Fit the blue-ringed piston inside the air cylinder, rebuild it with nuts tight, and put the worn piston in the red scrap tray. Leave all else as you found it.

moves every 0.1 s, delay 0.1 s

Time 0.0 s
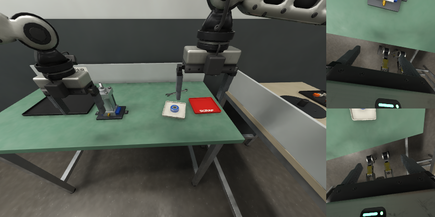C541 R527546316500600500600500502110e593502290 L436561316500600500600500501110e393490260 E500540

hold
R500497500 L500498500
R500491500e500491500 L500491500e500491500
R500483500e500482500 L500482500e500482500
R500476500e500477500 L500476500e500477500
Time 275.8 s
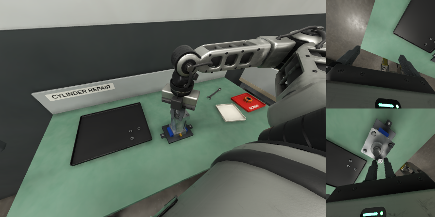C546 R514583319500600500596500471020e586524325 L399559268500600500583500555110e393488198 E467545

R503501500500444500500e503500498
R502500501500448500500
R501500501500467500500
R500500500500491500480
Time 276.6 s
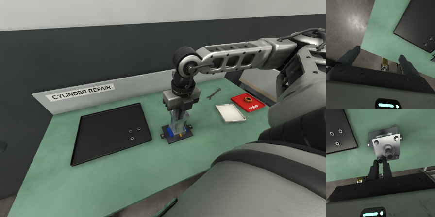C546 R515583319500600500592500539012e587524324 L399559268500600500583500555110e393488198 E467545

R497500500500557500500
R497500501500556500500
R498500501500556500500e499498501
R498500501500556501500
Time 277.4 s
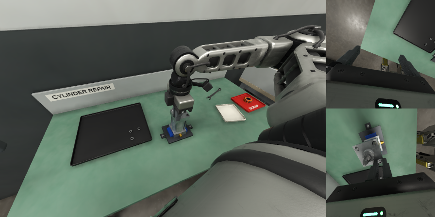C546 R514583320500600500522500402012e585524325 L399559268500600500583500555110e393488198 E467545

R500500499500479501508
R501500498500456500500
R501500498500445500500
R501500498500443500500
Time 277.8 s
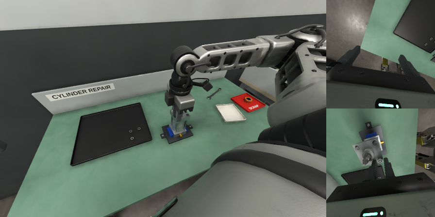C546 R514583319500600500533500406020e586523325 L399559268500600500583500555110e393488198 E467545

R502500499500444500500e503500499
R502500499500444500500
R503500499500444500500
R503500500500443500500e502500498
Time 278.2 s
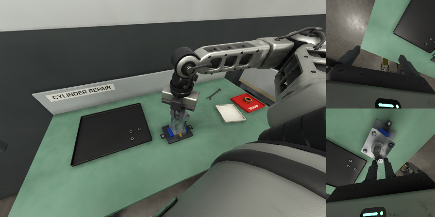C546 R514584319500600500596500471020e586524325 L399560268500600500583500555110e393488198 E467545

R502500500500443500500
R502500500500447500480
R502500501500467500500
R501500501500488500500
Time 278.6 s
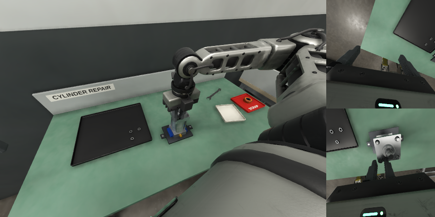C546 R515584319500600500586500550020e587525324 L399560268500600500583500555110e393488198 E467545

hold
hold
hold
R499500500500523500500
R498500499500547500500e498497501
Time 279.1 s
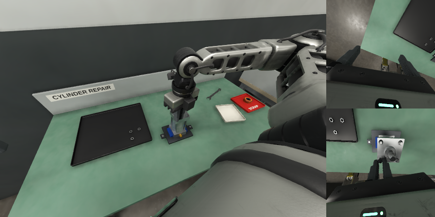C546 R516584319500600500581500559012e588525324 L399560268500600500583500555110e393488198 E467545

R497500500500556500500
R497500500500556500500
R497500501500556500500
R498500501500557500500e497497501
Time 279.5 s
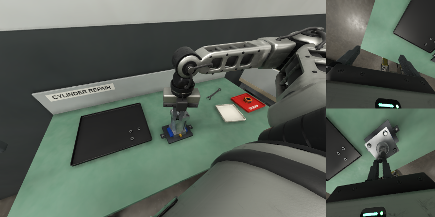C546 R515583319500600500599500488012e586524325 L399559268500600500583500555110e393488198 E467545

R498500502500557500500
R498500502500556500500
R499500502500556500500
R499500502500553500500e501497500
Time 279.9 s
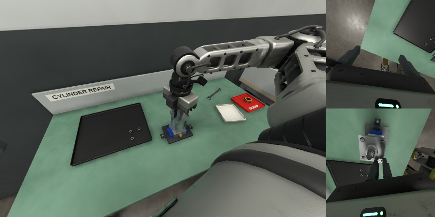C546 R514583319500600500558500418012e586523325 L399559268500600500583500555110e393488198 E467545

R500500501500533500500
R500500500500508500510
R500500499500479500508
R501500498500456500500
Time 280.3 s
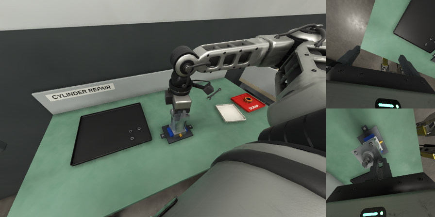C546 R514583320500600500513500401018e585523325 L399559268500600500583500555110e393488198 E467545

R501500498500446500500
R501500498500444500500
R502500499500443500500e501500499
R502500499500443500500
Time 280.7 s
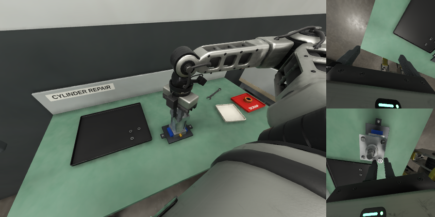C546 R514583319500600500568500427020e586524325 L399559268500600500583500555110e393488198 E467545

R503500499500444500500
R503500499500444500500e502501498
R502500500500443500500
R502500501500447500500
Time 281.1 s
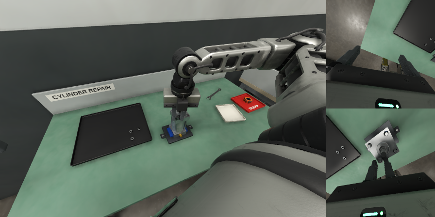C546 R515583319500600500599500512020e587524324 L399560268500600500583500555110e393488198 E467545

R501500501500467500500
R500500500500492500480
R499500500500521500500e500495500
R498500499500544500500
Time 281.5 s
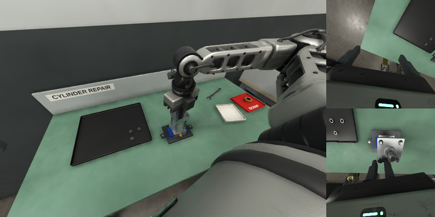C546 R516583319500600500582500557013e587525324 L399559268500600500583500555110e393488198 E467545

R497500499500555500500
R497500500500556500500
R497500500500556500500
R498500501500557500500e499498501
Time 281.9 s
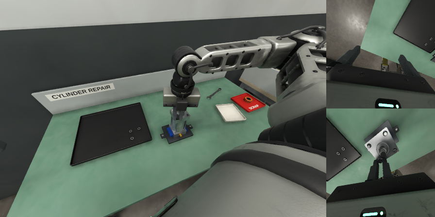C546 R515583319500600500599500488012e586524325 L399559268500600500583500555110e393488198 E467545

R498500501500557501500
R498500502500556501500
R499500502500556500500
R499500502500553500500e499497500
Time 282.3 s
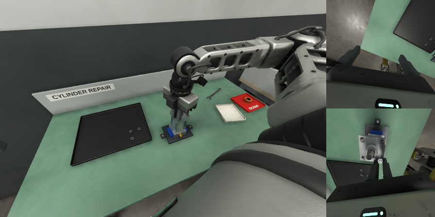C546 R514583319500600500566500425012e586524325 L399559268500600500583500555110e393488198 E467545

R499500501500534500500
R500500500500508500510
R500500499500478500508
R501500498500456500500
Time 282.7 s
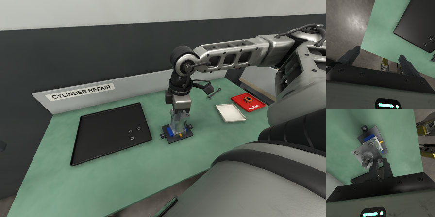C546 R514583320500600500513500401022e585523325 L399559268500600500583500555110e393488198 E467545

R501500498500446500500
R501500498500444500500e500499500
R502500499500443500500
R502500499500443500500
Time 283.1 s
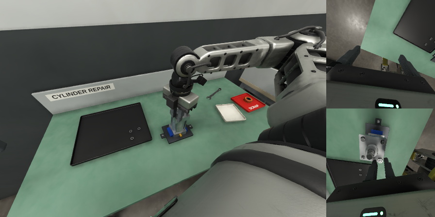C546 R514583319500600500568500427020e586523325 L399559268500600500583500555110e393488198 E467545

R503501499500444500500
R503500500500444500500e502500498
R503500500500443500500
R502500501500447500500
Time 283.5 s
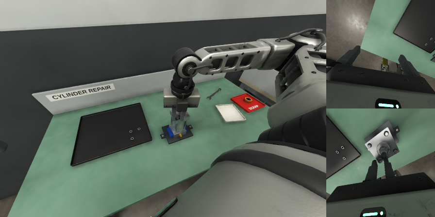C546 R515584319500600500599500512020e587524325 L399560268500600500583500555110e393488198 E467545

R501500501500467500500
R500500500500492500480
R499500499500521500500
R498500499500544500500e498496501
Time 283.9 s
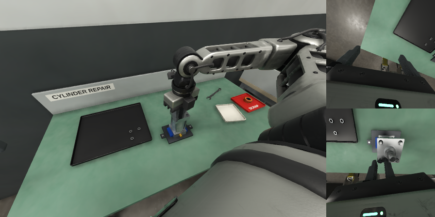C546 R516583319500600500582500557018e587525324 L399559268500600500583500555110e393488198 E467545

R497500500500555500500
R497500500500557500500
R497500501500556500500
R498500501500556500500e498498501
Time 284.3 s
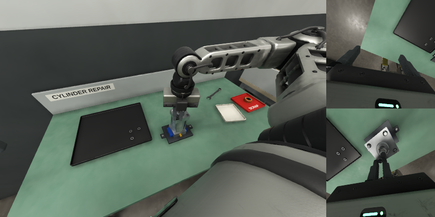C546 R515583319500600500599500488012e586524325 L399559268500600500583500555110e393488198 E467545

R498500501500557500500
R498500502500557500500
R499500502500556500500
R499500502500552500510e499497500
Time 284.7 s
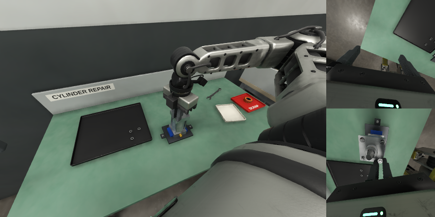C546 R514584319500600500566500425012e586524325 L399559268500600500583500555110e393488198 E467545

R500500501500533500508
R500500501500513500500
hold
hold
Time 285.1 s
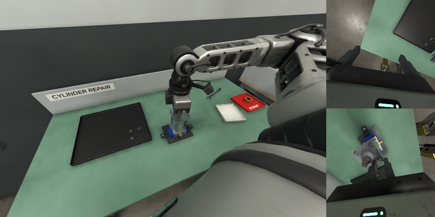C546 R514583320500600500511500401020e585523325 L399559268500600500583500555110e393488198 E467545

hold
R500500498500476500500
R500500497500453500500
R501500498501444500500
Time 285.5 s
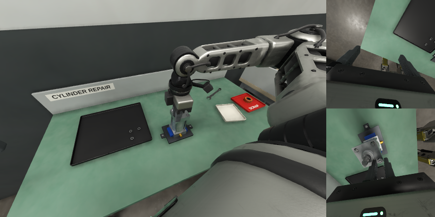C546 R514583320500600500523500403020e585523325 L399559268500600500583500555110e393488198 E467545

R502500499500443500500e502500499
R502500499500443500500
R502500499500444500500
R503500499500444500500e502500498
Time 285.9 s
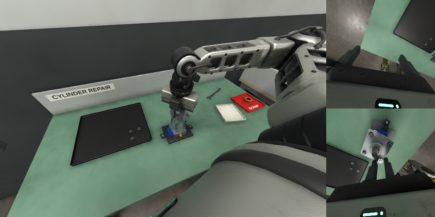C546 R514584319500600500592500462020e586524325 L399559268500600500583500555110e393488198 E467545

R503500499500444500500
R502500500500443500500
R502500501500447500500
R501500501500467500500
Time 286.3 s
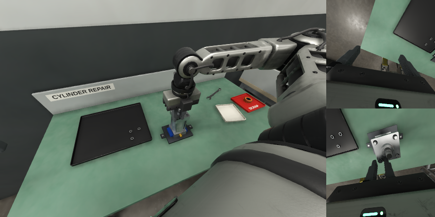C546 R515584319500600500590500543020e587524324 L399559268500600500583500555110e393488198 E467545

R500500500500492500480
R499500499500521500500e499496500
R498500499500544500500
R497500499500555500500
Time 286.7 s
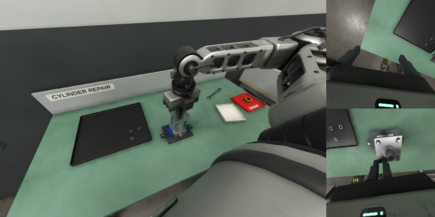C546 R515583319500600500592500540012e587523324 L399559268500600500583500555110e393488198 E467545

R497500500500557500500
R497500500500556500500
R497500501500556500500e498497502
R498500501500556501500
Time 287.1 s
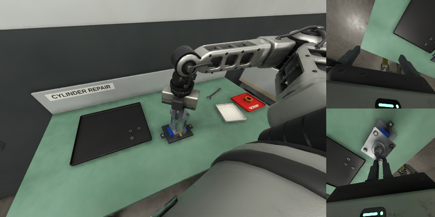C546 R514583319500600500591500459012e586524325 L399559268500600500583500555110e393488197 E467545

R498500501500557501500
R499500502500557500500e500497500
R499500502500552500500
R499500501500533500500
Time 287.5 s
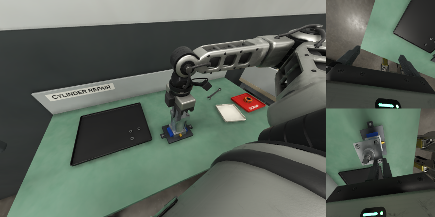C546 R514583319500600500531500405012e585523325 L399559268500600500583500555110e393488198 E467545

R500500500500509500510
R500500499500479500508
R500500498500456500500
R501500498500445500500
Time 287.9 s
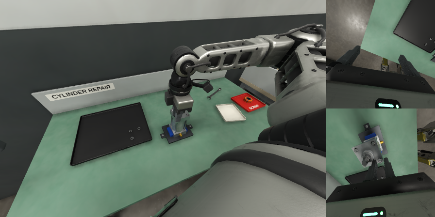C546 R514583319500600500534500406020e585523325 L399559268500600500583500555110e393488198 E467545

R502500498500443500500e501499499
R502500498500444500500
R502500499500444500500
R503500499500443500500
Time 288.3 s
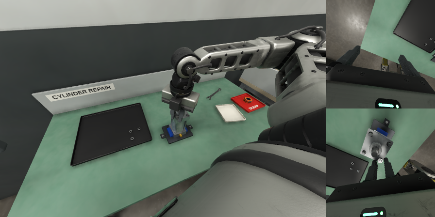C546 R514584319500600500592500461020e586524325 L399559268500600500583500555110e393488198 E467545

R503500500500443500500
R502500501500444500500e502498498
R502500501500448500500
R501499500500467500500
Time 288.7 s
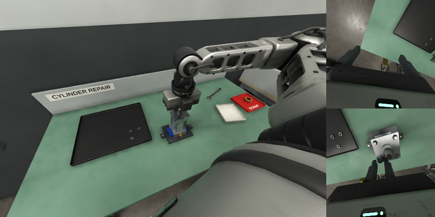C546 R515583319500600500591500542020e587524324 L399559268500600500583500555110e393488198 E467545

R500500500500491500480
R499500500500521500500
R498500499500544500500
R497500500500555500500
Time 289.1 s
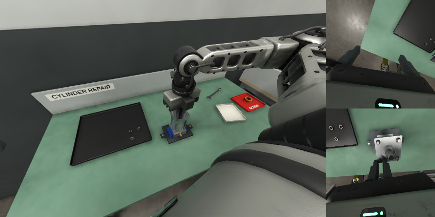C546 R515583319500600500592500539012e587524324 L399559268500600500583500555110e393488198 E467545

R497500500500557500500e497497502
R497500501500557500500
R497500501500556500500
R498500502500556500500
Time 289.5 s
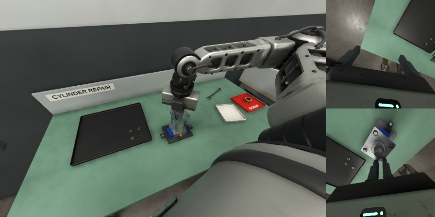C546 R514583319500600500595500468012e586524325 L399559268500600500583500555110e393488198 E467545

R498500502500556500500e499498501
R499500502500557500500
R499500502500553500500
R500500501500533500500
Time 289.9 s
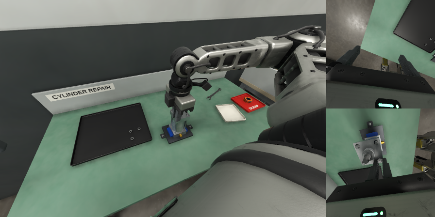C546 R514584319500600500540500408012e585523325 L399559268500600500583500555110e393488198 E467545

R500500500500508500510
R500500499500479500508e499497500
R501500498501456500500
R501500498501445500500
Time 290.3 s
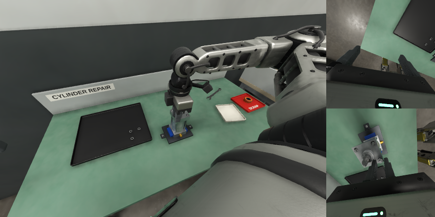C546 R514584320500600500525500403020e585523325 L399559268500600500583500555110e393488198 E467545

R502500498500444500500
R502500498499444500500e504499498
R502500499500443500500
R502500500500443500500
